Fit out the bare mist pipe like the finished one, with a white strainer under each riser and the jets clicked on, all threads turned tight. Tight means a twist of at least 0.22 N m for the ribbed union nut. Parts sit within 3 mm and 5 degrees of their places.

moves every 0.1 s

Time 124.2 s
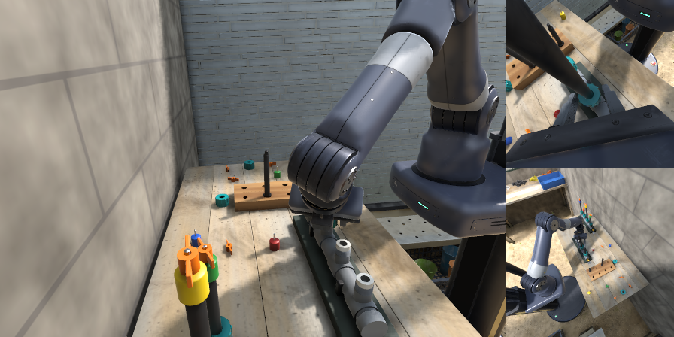C523 R533580369518574565597500474049e572482375

R498499501500450500500
R498499500500450500500
R498499500500450500500
R498499500500450500500
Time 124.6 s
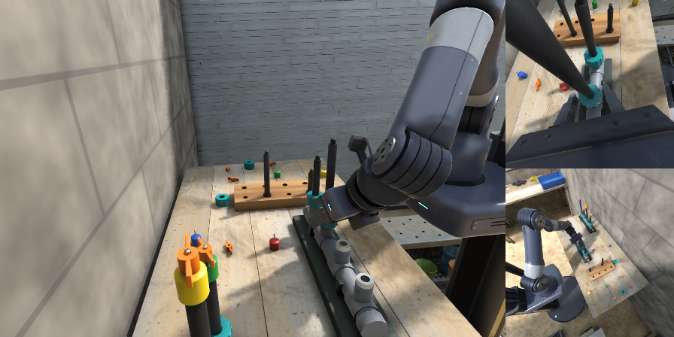C523 R532580369469574559588499548049e586471376

R499499500499451500500
R499499499499453500500
R500499499500459500500
R500500499500467500500
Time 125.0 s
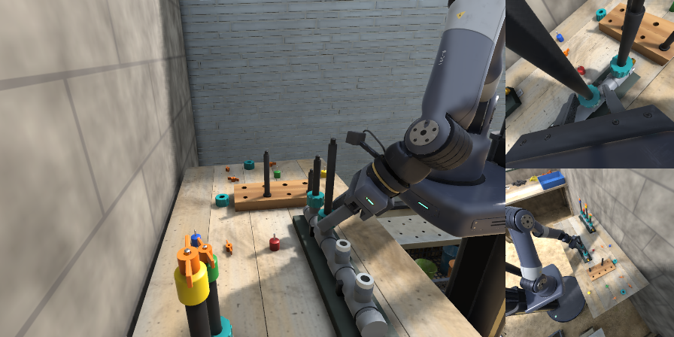C523 R532580368439575526538499593049e594461385

R501500499499476500500
R501500500499486500480
R500499501500498500500
R499499501500508500500
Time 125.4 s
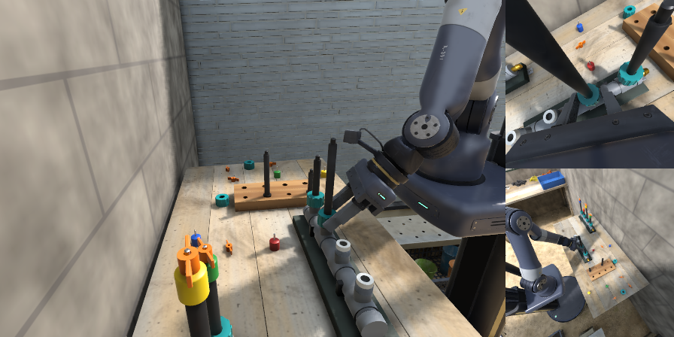C523 R532580368435575511516499599038e595459389

R499499501500518500500
R499499502500526501500
R499499503500533501500
R500499503500537500500
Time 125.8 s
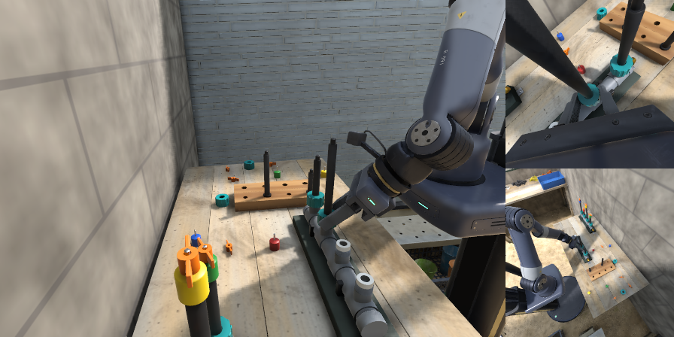C523 R532580368442575533549499587037e594463383

R500499503500540500500
R500499503500540500500
R501499503500540500500
R501499503500540500500
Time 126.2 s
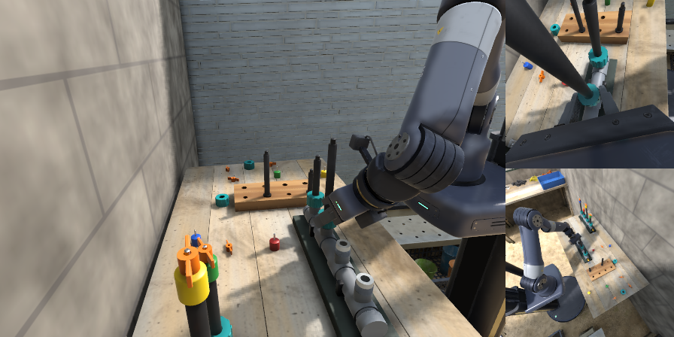C523 R533580369471575560589499545037e586471376

R501499502501540500500
R501499502501540500500
R502499502500539500500
R502499502500540500500
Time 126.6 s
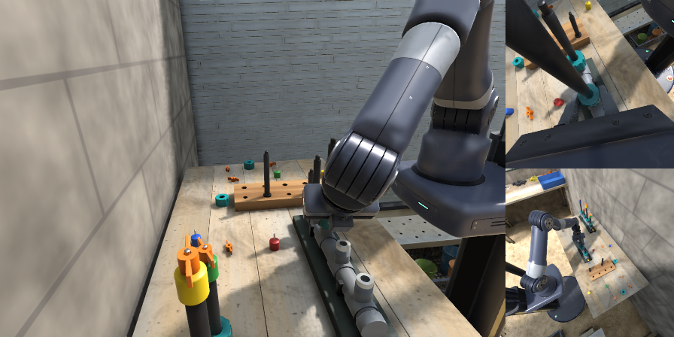C523 R533580369509574566599499487037e575480374

R502499502500540500500
R502499501500540500500
R502499501500540500500
R502499501500539500500
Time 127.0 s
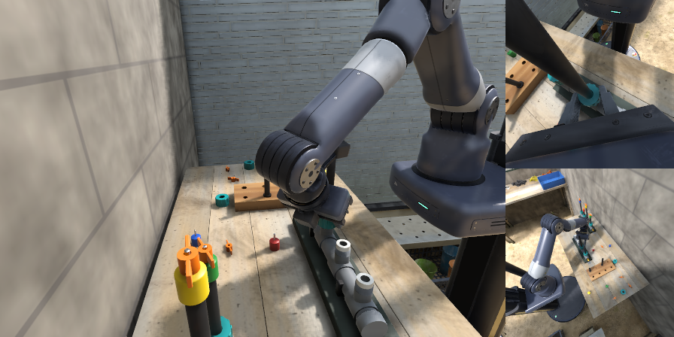C523 R534580368545574550575500434037e565486379

R502499500500539500500
R502499500500540500500
R502499500500540500500
R501499500500539500500
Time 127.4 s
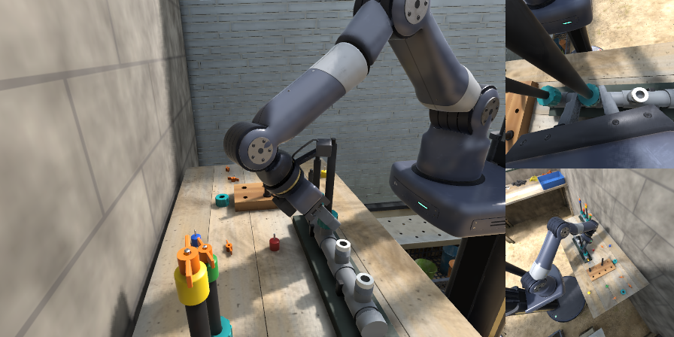C523 R534580368565574517525500403037e559486389

R501499500500536499500
R501499500500530499500
R501499500500521500500
R501499500500513500500
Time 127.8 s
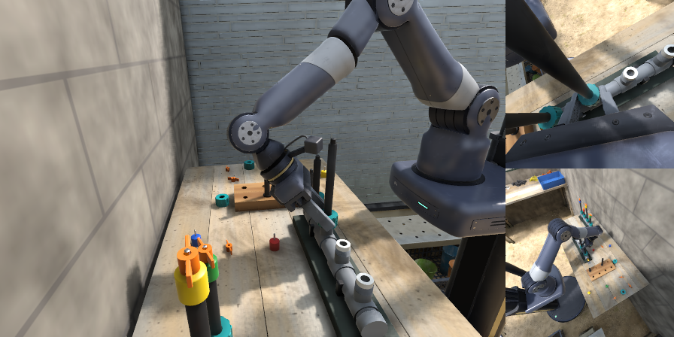C523 R534580367566574488482500402037e558483397

R501499501500507499500
hold
hold
R501499501500495500512
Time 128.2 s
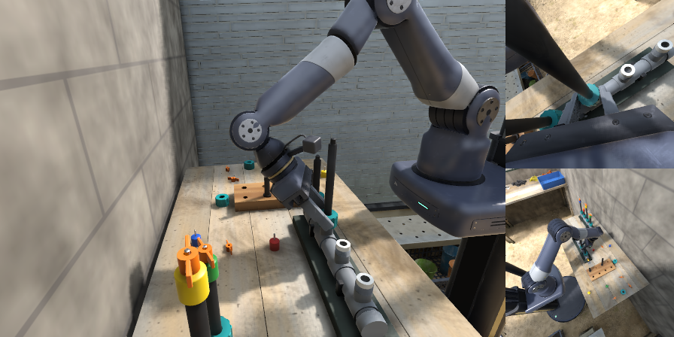C523 R534580367565574484475500403037e558482398

R501499501500490500500
R501499502500481500500
R501499502500471500500
R501500502500462500500
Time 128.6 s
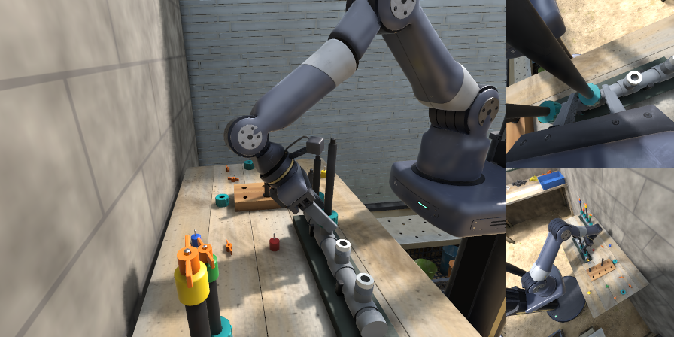C523 R534580368567574502503500400049e558485393

R501500503500455500500
R500499503500452500500
R500499502500450500500
R499499502500449500500
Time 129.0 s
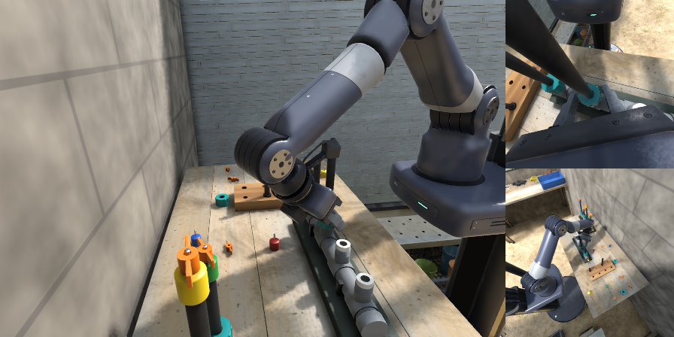C523 R534581369550574545567499426049e563487380

R499499502500450500500
R498499502500450500500
R498498502500450501500
R498498501500449501500
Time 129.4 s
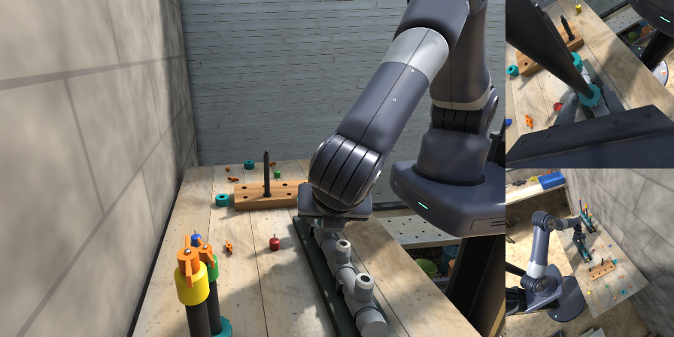C523 R533580369505574567600499493049e576479374

R498499501500450500500
R498500500500450500500
R499499500500451500500
R499499499500451500500
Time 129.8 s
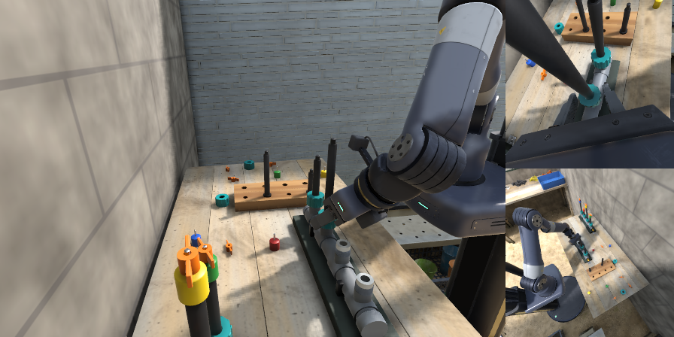C523 R532580369459574553578499563049e589468377

R499499499499452500500
R500499499499459500500
R500500499500467500500
R500500499500477500500
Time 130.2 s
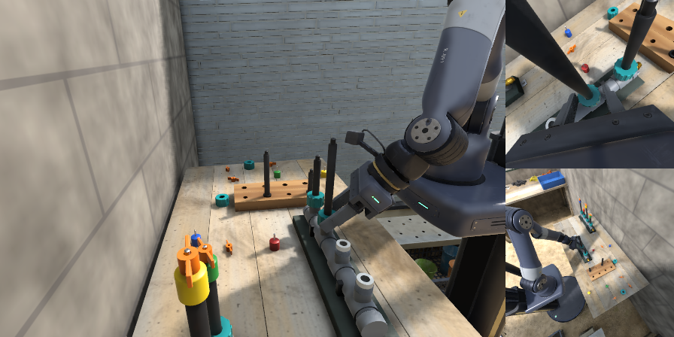C523 R532580368436575519527499596049e595460386

R500500500499487500479
R500499501499497500500
R500499501500507500500
R499499502500518500500
